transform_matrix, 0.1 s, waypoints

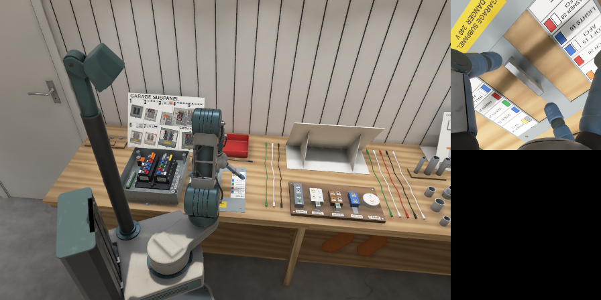R 367 380 861, 0 0 -100, 41 91 0, 87, tips 0 -53 157, 124 0 138, 0 53 157, -124 0 138. Base. Camera 23 -620 1939, 27 71 -65, 94 -35 1
matrix: -0.910 0.414 0.000 0.367 0.414 0.910 0.001 0.380 0.001 0.001 -1.000 0.861; gripper: 0.087; thumb: 0.000 -0.053 0.157; index: 0.124 0.000 0.138; middle: 0.000 0.053 0.157; ring: -0.124 0.000 0.138
base: 0.000 0.000 0.000

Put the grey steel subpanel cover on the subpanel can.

matrix: -0.910 0.414 0.000 0.366 0.414 0.910 0.002 0.379 0.000 0.002 -1.000 0.821; thumb: 0.000 -0.053 0.158; index: 0.123 0.000 0.139
base: 0.000 0.000 -0.001
